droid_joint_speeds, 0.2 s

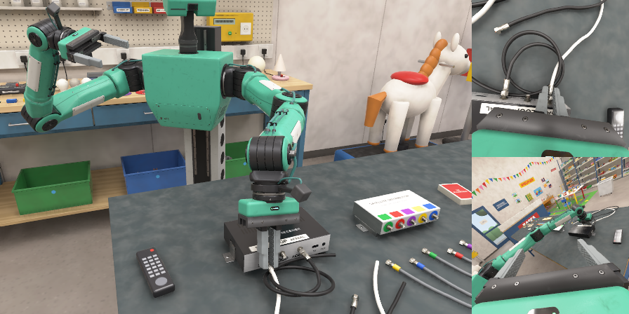R joints 73 26 -32 102 -73 66 1, 564 -12 377, 4 98 -19, 95 -10 -31, 110. L joints 89 33 -83 36 76 -72 40, 867 480 40, 36 11 -93, 58 -81 13, 11. Torso joints 513. Camera 1405 549 492, -89 -23 -40, -25 97 1

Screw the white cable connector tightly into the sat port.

[-0.02, 0.01, 0.00, 0.01, 0.00, 0.00, -0.02, 0.00, -0.35, 0.46, 0.61, 0.30, 0.82, 0.51, -0.25, 0.93, 0.011]
